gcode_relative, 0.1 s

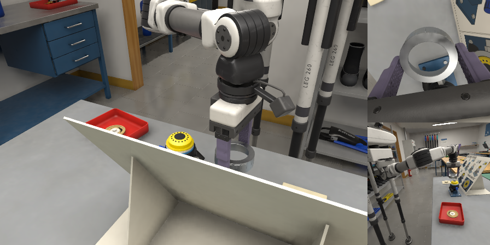R 723 243 117, -1 1 -100, 99 12 0, 74. Camera 1105 471 462, -62 -58 -53, -67 74 -3

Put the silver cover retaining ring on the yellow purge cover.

G91 G1 X1.3 Y-11.8 Z5.7 A0.0 B0.0 C4.1 S64.5
